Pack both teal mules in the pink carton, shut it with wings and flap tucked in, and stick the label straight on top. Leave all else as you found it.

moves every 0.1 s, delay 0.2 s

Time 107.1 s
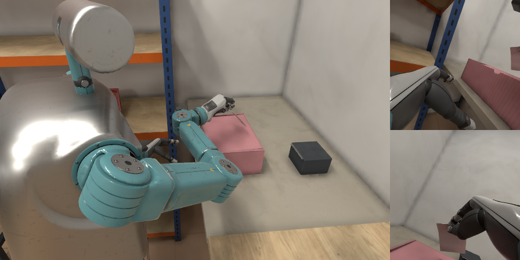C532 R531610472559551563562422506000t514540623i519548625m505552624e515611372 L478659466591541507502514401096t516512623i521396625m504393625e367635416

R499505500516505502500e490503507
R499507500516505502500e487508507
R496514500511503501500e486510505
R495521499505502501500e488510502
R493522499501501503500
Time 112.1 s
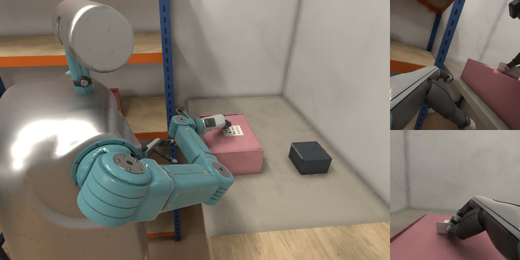C532 R528629471537563569591461487000t516538624i521549625m504552625e510615373 L478659466591541507502514401096t516512623i521396625m504393625e367635416

R514501501497493516500t500499499i500503501m500504500e520481491
R513501502497494516500t500492500i500512501m500509500e518481493
R511503502496494516500t499485500i500520499m500513500e515481495
R508505502495493516500t499477500i500521499m500513500e511485496
R505505503495493516500t499472498i500520499m500514500e507490497
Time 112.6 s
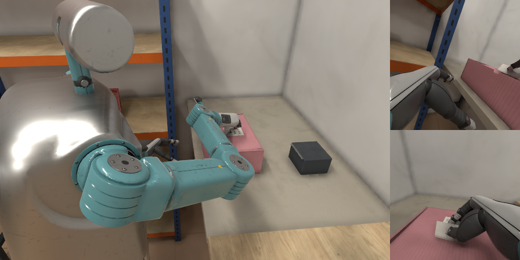C532 R534630472509573568599489499012t516532624i521557627m504560625e521605369 L478659466591541507502514401096t516512623i521396625m504393625e367635416

R502506503496494513500t499467497i500518500m500516500e503495500
R500506503497496509500t498468496i500514500m500516500
R501503502498498505500t501480496i500508500m500512500
Rm500514502
R501503500t500502502i500499500m500502501
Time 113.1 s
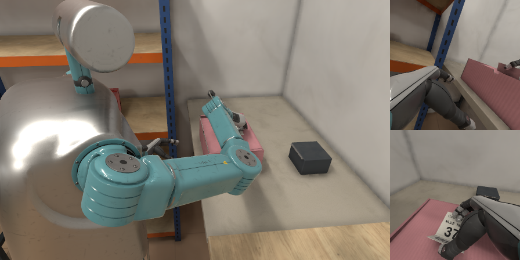C532 R535632473486577562599511509074t514493621i521586626m504578624e524600368 L478659466591541507502514401096t516512623i521396625m504393625e367635416

Rt499518505i500495500m500504501
Rt499529505i499489499m499500500
Rt500530503i499486499m499499500
R498502499t500516501i500495501m499503501
R494501499t500491501i500512502m499513501
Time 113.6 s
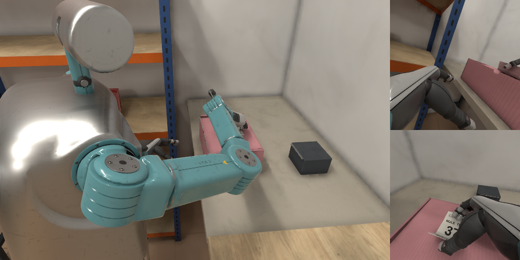C532 R535632473485577562599512509057t515507625i521579625m505580624e524600368 L478659466591541507502514401096t516512623i521396625m504393625e367635416

R492501499t500473499i500526501m499520502
R491502499t500473497i500527498m499520500
R490503499t500482497m499520499e501498501
R488504499m499520498e502493501
R482504498m498518498e501493502
